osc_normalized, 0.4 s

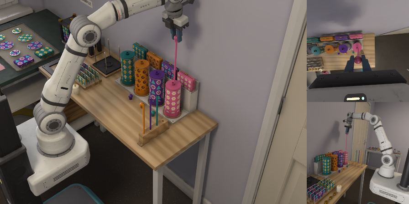R 634 -149 455, 16 0 -99, 0 -100 0, 22. Base. Camera -421 -1155 1359, 51 56 -66, 74 -67 0

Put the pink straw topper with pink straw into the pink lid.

[0.013, 0.037, -0.140, 0.000, 0.000, 0.000, 0.77, 0.000, 0.000, 0.000]
